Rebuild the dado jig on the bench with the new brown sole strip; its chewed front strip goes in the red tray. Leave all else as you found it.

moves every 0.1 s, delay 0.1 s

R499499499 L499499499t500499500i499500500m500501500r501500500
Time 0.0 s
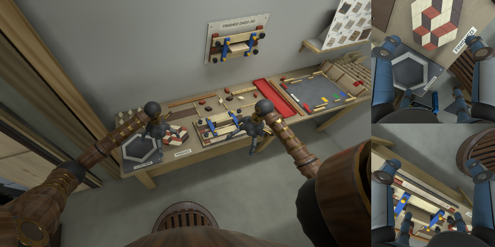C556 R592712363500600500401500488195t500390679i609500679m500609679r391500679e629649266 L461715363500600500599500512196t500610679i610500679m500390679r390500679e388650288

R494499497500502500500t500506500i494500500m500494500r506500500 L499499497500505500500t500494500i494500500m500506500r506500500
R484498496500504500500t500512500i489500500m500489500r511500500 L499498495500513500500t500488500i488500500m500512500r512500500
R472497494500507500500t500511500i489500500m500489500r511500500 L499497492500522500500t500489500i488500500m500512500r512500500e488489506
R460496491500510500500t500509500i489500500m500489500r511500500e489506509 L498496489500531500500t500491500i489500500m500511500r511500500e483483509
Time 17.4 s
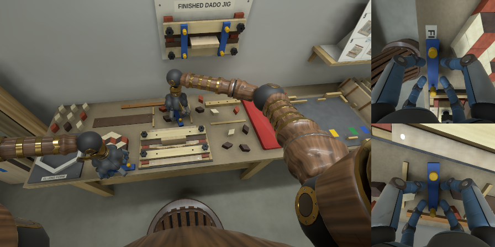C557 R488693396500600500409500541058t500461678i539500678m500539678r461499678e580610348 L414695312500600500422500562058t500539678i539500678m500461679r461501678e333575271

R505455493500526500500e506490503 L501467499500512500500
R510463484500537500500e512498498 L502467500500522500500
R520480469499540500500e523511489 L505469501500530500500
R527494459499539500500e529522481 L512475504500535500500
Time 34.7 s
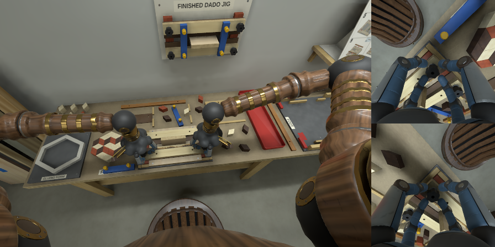C557 R525685334500600500400500499044t500468679i532500679m500532678r468500678e623577339 L446684326500600500400500497045t500532679i533500679m500468679r468500678e349587299

R500500498500552500500 L500499499500551500500
R500500498501552500500e507533485 L500499500500551500500
R500500499501552500500 L500499499500552500500
R500500499500552500500e504533484 L500499499500552500500
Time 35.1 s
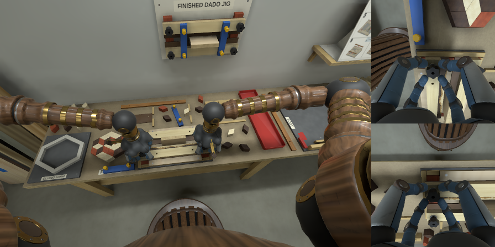C557 R525684334500600500429500571044t500468679i532500679m500532678r468500678e627592332 L446684326500600500428500569045t500532679i533500679m500468679r468500678e352572307

R500500499500552500500 L500499499500552500500
R500499499500549500500e501528485 L500499499500549500500
R500499499500545500500e500520489 L500499499500545500500
R500500499501543500500 L500499499500543500500
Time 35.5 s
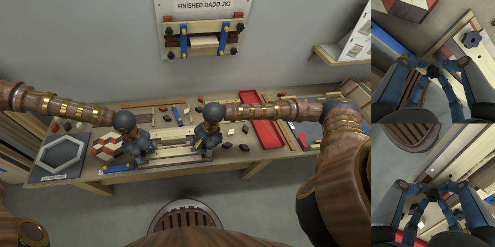C557 R525684334500600499500501600044t500468679i532500679m500532678r468500678e629606325 L446684326500600500497500600045t500532679i533500679m500468679r468500678e358560313

R500500499501545499500e497529485 L500499499500545500500
R500499498500549500500 L500499499499549500500
R500499499500551500500e494536478 L500499499500551500500
R500500499500551500500 L500500499500551500500
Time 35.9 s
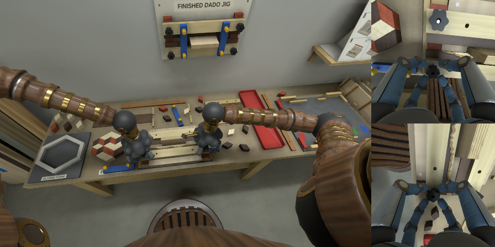C557 R525684335500600500565500576044t500468679i532500679m500532678r468500678e628619317 L446684326500600500563500578045t500532679i532500679m500468679r468500678e365549318

R500500499501536499500 L500499499500536500500
R500500498501515499500e496508496 L500499499500515500500
hold
hold
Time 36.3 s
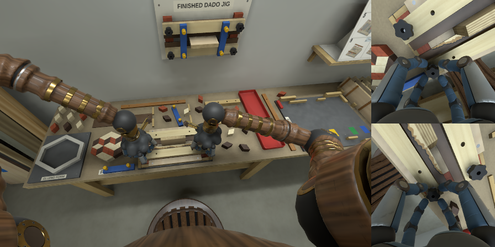C556 R525684335500600500594500533044t500468679i532500679m500532678r468500678e625630310 L445684326500600500593500536045t500532679i533500679m500468679r468500678e370542322

R499499499500499500500t500501500i498500499 Lt500499500i498500499m500501500
R500499499t500506500i493500499m500494500r506500500 Lt500494500i492500499m500506500r506500500
R501500499500499500500t500512500i488500500m500489500r511500500 L501499499500499500500t500488500i487500499m500512500r511500500
R500500499500495500500t500511500m500488500r511500500 L500499499500495500500t500489500i489500500m500512500r511500500
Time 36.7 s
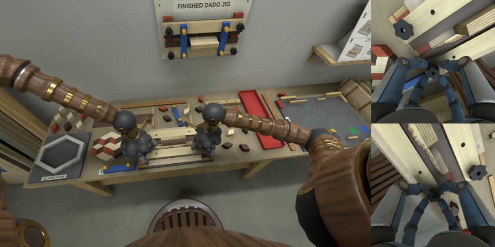C556 R525684334500600500594500534041t500470679i530500679m500531679r469500679e625629310 L446684326500600500593500536042t500530679i530500679m500469679r469500678e371542322

R500499499500477500500t500501499i497500498m500497498r503500498 L500500499500477500500t500498499i497500499m500503499r503500499e491509496
R500500499500458500500t500504496i492499494m501493495r506500495 L500500499500458500500t500497497i493500496m500508495r506500496
R500500499500449500500t500508493i486499490m501488491r511501492e507462525 L499501499500449500500t500493494i488499492m499513491r511501493
R500499499500447500500i487499493 L500500499500447500500t500491495i486499492m499515492r513501493
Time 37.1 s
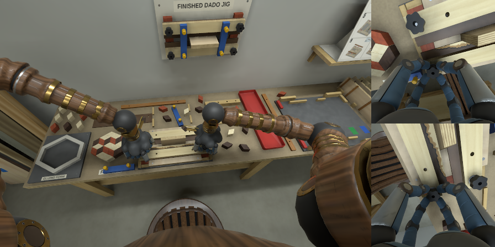C556 R525685335500600500578500563031t500475679i525501679m499525679r475500678e627623315 L446684326500600500576500565031t500524679i525501679m501474679r474500679e367546320

R500498499500447500500t500507496m501489495r510501495 L500499499501448500500i488499493m499513493
R500498498500448500500i488498494m502490495e500462523 L500499499501448500500r512501494e484526488
R500498498500448500500 L501499498500448500500
R500498499499448500500 L501499499500448500500i488498494
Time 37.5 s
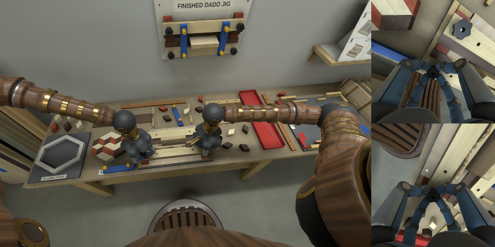C557 R525685334500600501509499600029t500476677i524501678m499524677r476500677e628606325 L446684326500600500507500600029t500523678i524501678m501475678r475500678e359558314

R500498499499448500500e495465518 L501499499500448500500
R500498499500448500500 L500499499500448500500
R500498499500448500500e491465517 L501499499500448500500
R500498499500448500500 L501499498501448501500
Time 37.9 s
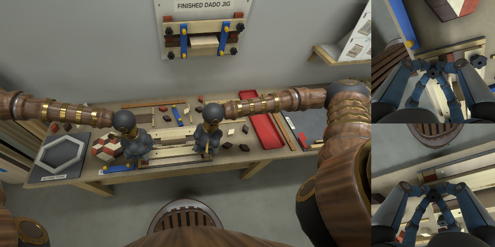C557 R525685334500600500435500576029t500476677i524501678m499524677r476500677e627591333 L446684326500600499433501575029t500523678i524501678m501475678r475500678e352571307

R500498499500448500500e490466515 L501499499501448501500
R500498499500449500500 L501499499500449500500e494530485
R500498499500449500500 L500499499500449500500
R500498499500448500500 L501499499500448500500
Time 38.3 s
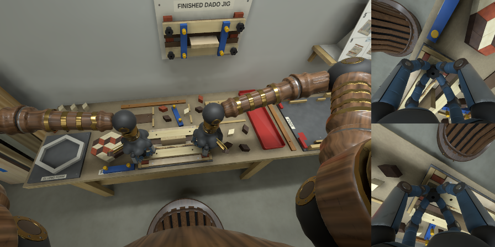C557 R525685334500600501400500507029t500475677i524500678m499524677r476500677e622576340 L446684326500600500400500505029t500524678i524501678m501475678r475500678e349585300

R500498499500448500500e482469513 L501499499500448500500m498513494r511502494
R500498499500448500500 L500499499501448500500
R500498499500448500500 L500499499501448500500e503532484
R500498499500448500500 L500499499500448500500
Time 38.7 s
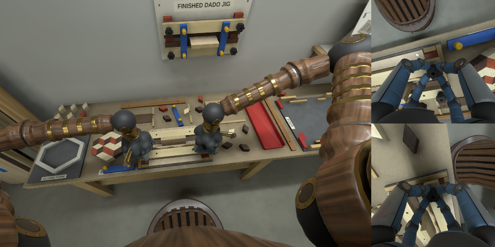C557 R525685334500600500425500434029t500475677i524500678m499524677r476500677e615563345 L446684326500600500426500432029t500524678i524501678m501475678r475500678e348600292

R500498499500448499500i488497494m503490495e479472509 L500499499500448500500
R500498499500448499500e475471509 L500499499500448501500
R501498499500448500500 L500499499500448501500
R501498499500448500500e478474505 L500499499501448500500
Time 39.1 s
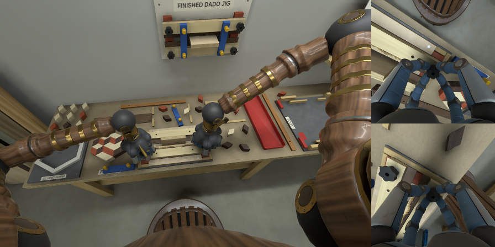C557 R525684334500600500495500400029t500475678i525500678m500524677r476500677e606550349 L446684326500600500497500400029t500524678i524500678m500475678r475500678e351615284

R501498499500449500500 L500499499501449500500
R500498499500449500500e473473504 L500499499500449501500e519535482
R500498499500448500500 L500499499500448501500
R501498499500448500500 L500499499500448501500
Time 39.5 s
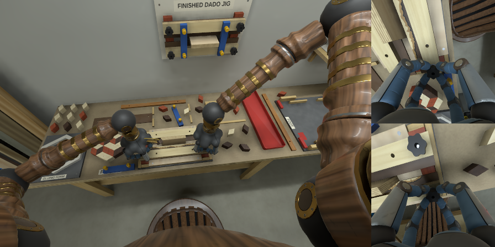C557 R525684334500600500567500426029t500475678i525500678m500524677r476500677e596539351 L446684326500600500569499427029t500524678i524501678m500475678r475500677e357632274

R501498499500449500500 L500499499501449500500e527535481
R500498499500464500500 L500499498501464501500
R500498499500485500500 L500499498500485501500
Ri488498494m502492496r508500496
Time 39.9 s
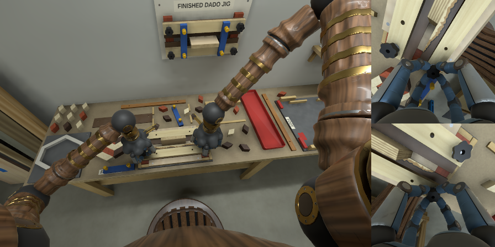C556 R525684335500600500599500487029t500475678i525499678m500524677r476500677e585530352 L446684326500600500599500489029t500524678i524501678m500476678r475501677e368647265

Rt500505498i492498496m502495498r504500498
hold
hold
hold
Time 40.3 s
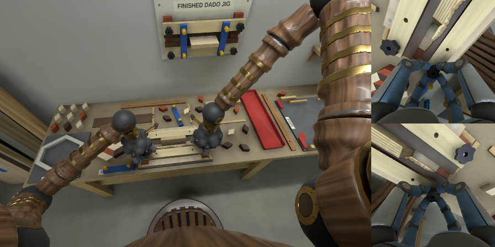C557 R525684334500600500599500489030t500475678i525499678m500525678r475500677e585530352 L446684326500600500600500492029t500524678i524501678m500476678r475501677e368647265

R500497499
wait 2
R501498498i492499496m501495497r505499498 Lt500493496i489498494m499511494r510500495e495494504
Rt500502499i496500498m500498499r502500499e506504500 L500499499500501500500t500497499i495499498m499505498r505500498e492489507
R500498498500501500500t500499500i501500500m500501500r499500500e511508500 Lt500501500i501500500m500499500r499500500e491488508
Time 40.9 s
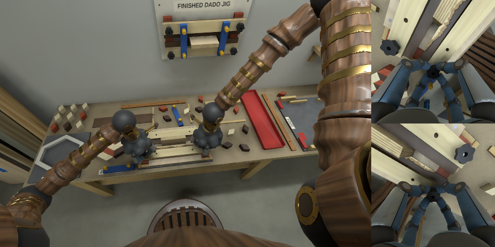C557 R525684334500600500599500489030t500475678i525499678m501525678r475500677e585530352 L446684326500600500600500492029t500524678i524500678m500476678r475501678e368646266

R500498499500505500500m500501500e512510499 L501499499500505500500t500501500e489487510
R501498499500523500500t500498500i501500500m500502500r498500500 L501499499500524500500t500502500i502500500m500498500r499500500e482477515
R501499499500542500500t500498500i502500500m500502500r498500500 L500499499500543500500t500502500i502500500m500498500r498500500
R501500499500551500500t500497500i503500500m500503500r497500500 L500499499500551500500t500504500i504500500m501496500r496500500e477462523
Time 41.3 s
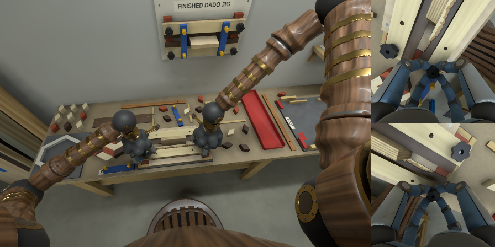C556 R525684335500600500596500474034t500473678i527499678m501527678r473500678e591534351 L446684326500600500597500476033t500526678i526500678m500473679r473501678e362639270

R501500499501552500500t500497500i503500500m500503500 L501499499500552499500t500505500i505500500m500496500r495499500
R501500499501552500500t500497500i503500500m500503500r497500500 L501499499500552499500m500496500r497499500e482461522
R500500498500552500500m500503501r497500501 L500499499500552500500
R500500498500552500500i502501501 L500499499499552500500i502500501r499500501
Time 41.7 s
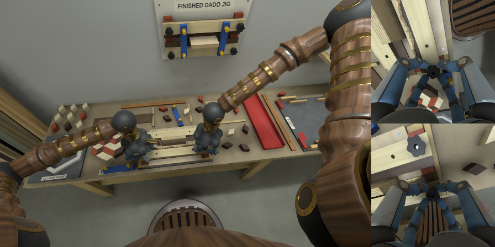C556 R525684334500600500550500413040t500470678i530499678m501530678r471500678e603546349 L446684326500600500551501414042t500531678i530500678m500470678r469500678e353622280

R500500499500551500500t500499501r498500501e519526494 L500499499499551500500r499500501e491463521
R500500499500548500500 L500499499500548499500e495471515
R500500499501545500500 L500499499500545499500e496480509
R500499499501544500500 L500499499499543500500
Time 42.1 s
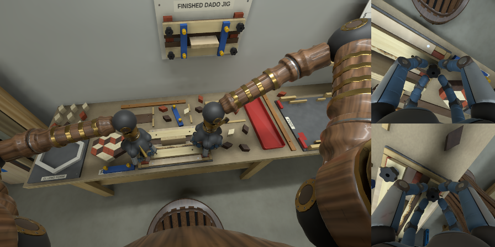C557 R525684334500600500475500403044t500468679i532500679m501531679r468500679e612557346 L446684326500600500477500403044t500532678i532500679m500468679r468500679e349607288

R500499499500546500500 L500499499500546500500
R501500499500549500500e514527491 L501499499500550500500
R501500499500551500500 L500499499500551500500
R500500499500552500500 L500499500500552500500e501465518
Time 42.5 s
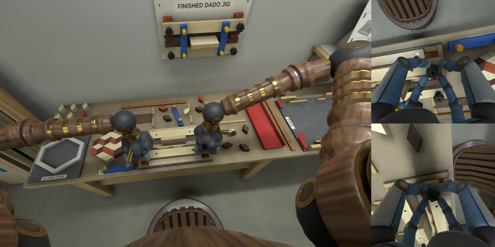C556 R525684335500600500418500443044t500468679i532500679m501531679r468500679e619569342 L446684326500600500419500442044t500532678i532500679m500468679r468500679e348596295

R500500499500552500500 L500500499499552500500
R500499499501552500500e510530488 L501499499499552500500
R500500498501552500500 L500499499500551500500
R500500498500551500500 L500499499500551500500e509468517
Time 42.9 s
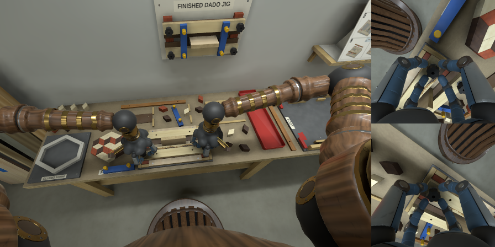C557 R525684334500600500402500519044t500468679i532500679m501531679r468500679e625583337 L446684326500600500401500517044t500532678i532500679m500468679r468500679e350581303

R500500499500551500500 L500499499500552500500
R500499500500552500500e505532485 L500499499500552500500
R500500499500552500500 L500499499500552499500
R500500499501552500500 L500499499500552500500
